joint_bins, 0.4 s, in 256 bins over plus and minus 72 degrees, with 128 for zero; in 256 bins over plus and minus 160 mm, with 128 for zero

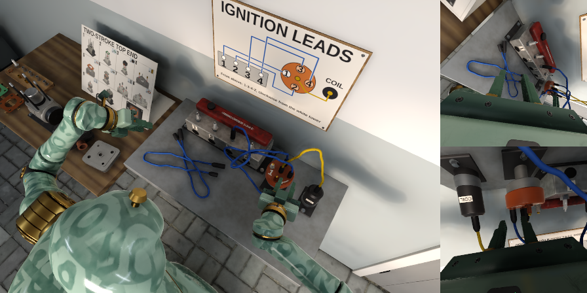R joints 69 47 -83 128 22 -88 104, 551 -144 136, 92 12 -38, -16 98 -7, 31. L joints 15 54 20 137 -146 114 32, 437 333 207, 58 -28 -77, 39 -73 56, 34. Torso joints 270. Base. Camera 160 -168 948, 41 29 -86, 56 -83 -1

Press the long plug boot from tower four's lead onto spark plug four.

145 127 128 139 190 98 105 79 128 128 128 128 128 128 128 78 128 128 128 128
